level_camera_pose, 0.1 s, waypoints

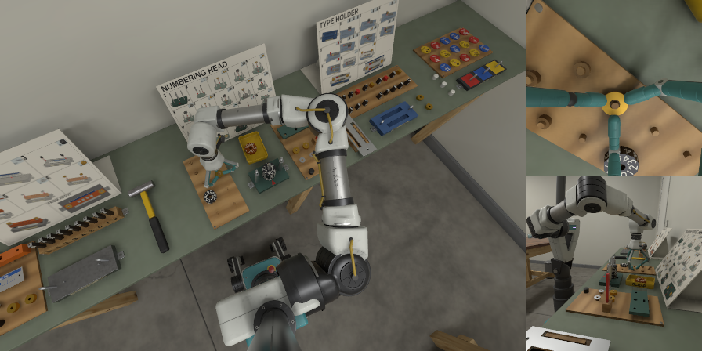R -180 872 334, 0 100 0, 61 0 -79, 24, tips 0 -16 166, 17 10 167, -16 9 167. Camera 868, 0 93 36, 100 0 0
R455718333500600500561500421024t500500500i500500500m500500500

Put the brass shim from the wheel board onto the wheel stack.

R455713334500600500560500420009t500511494i484491491m515491491
